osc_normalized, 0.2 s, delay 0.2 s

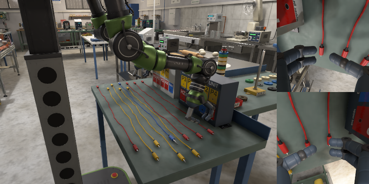R 460 -298 852, 25 -17 -95, 97 2 25, 23, tips 0 -21 129, 12 19 131, -12 19 131. L 477 390 852, 23 18 -96, -97 2 -23, 23, tips 0 21 129, 12 -20 131, -12 -20 131. Base. Camera -60 -850 1280, 35 86 -37, 92 -38 -1

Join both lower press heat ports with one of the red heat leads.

[-0.004, 0.000, 0.002, 0.000, 0.000, 0.000, 0.64, 0.000, 0.000, 0.000, 0.000, 0.000, 0.000, 0.000, 0.000, 0.000, -0.005, 0.002, -0.002, 0.000, 0.000, 0.000, 0.62, 0.000, 0.000, 0.000, 0.000, 0.000, 0.000, 0.000, 0.000, 0.000, 0.000, 0.000, 0.000]
